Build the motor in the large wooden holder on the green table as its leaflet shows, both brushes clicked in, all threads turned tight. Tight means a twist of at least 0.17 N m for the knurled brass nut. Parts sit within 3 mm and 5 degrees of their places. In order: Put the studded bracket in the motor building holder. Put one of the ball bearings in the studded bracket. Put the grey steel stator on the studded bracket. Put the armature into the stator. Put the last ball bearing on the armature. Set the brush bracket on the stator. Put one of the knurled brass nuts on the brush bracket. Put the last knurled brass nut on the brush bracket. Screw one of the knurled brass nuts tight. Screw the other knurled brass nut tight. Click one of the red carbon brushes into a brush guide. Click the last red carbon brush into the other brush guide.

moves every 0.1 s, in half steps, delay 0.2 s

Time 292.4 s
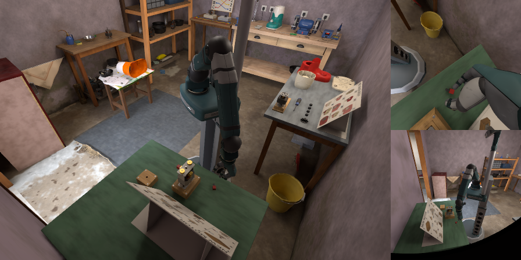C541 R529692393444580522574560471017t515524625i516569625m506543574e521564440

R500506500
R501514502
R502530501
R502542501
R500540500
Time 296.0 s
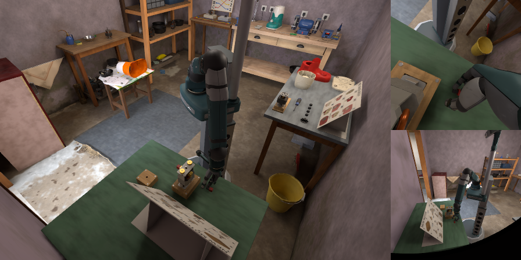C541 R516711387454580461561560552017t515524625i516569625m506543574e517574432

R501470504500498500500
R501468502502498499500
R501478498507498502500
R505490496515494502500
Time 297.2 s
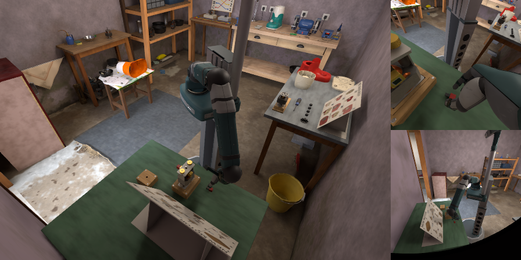C541 R522704385454589496542525587017t515524625i516569625m506543574e521589426

R513506494527492501500
R510508497519494501500
hold
hold
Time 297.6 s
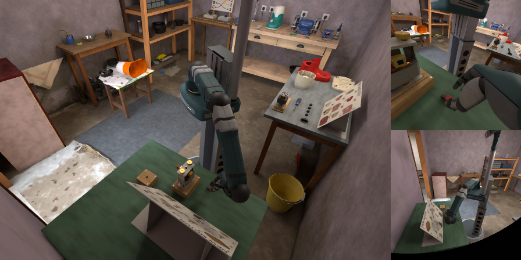C541 R525705383453587515535503594017t515524625i516569625m506543574e524612422

hold
hold
R498510501501502502500
R496520501501504504500
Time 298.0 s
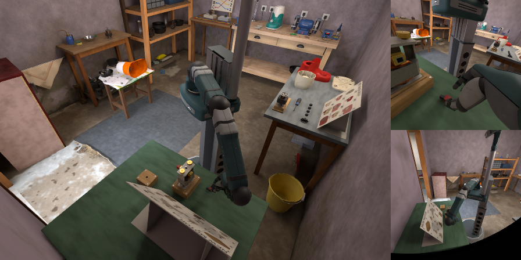C541 R525705384452586517534500594017t515524625i516569625m506543574e524617422

R493530504501504504500
R493534504501504504500
R493530504
R494522502500502500500
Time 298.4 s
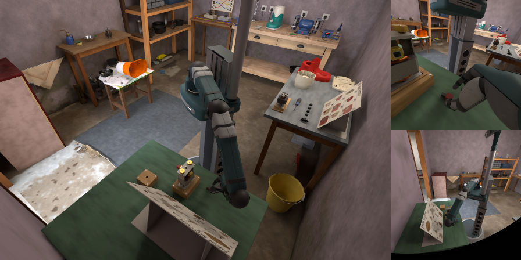C541 R524710384451585519536500593017t515524625i516569625m506543574e524622422

R496510501
hold
hold
R500500500t500507500i500495500
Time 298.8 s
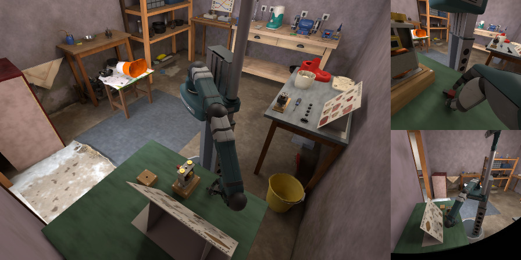C541 R523714384451585520537500593017t515524625i516569625m506543574e523627422

Rt500512500i500489500
Rt500507500i500493500
Rt500506499i500495499m500500499
Rt500509497i501492497m500500497
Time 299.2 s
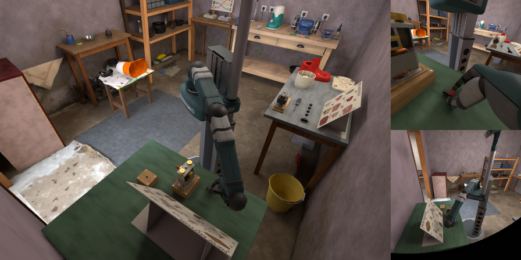C541 R523714384451585520537500593006t515532625i516563626m506543574e523627422

Rt501511497i502490497
Rt501510497m500500497
Ri501491497m500500497
Rm500500497
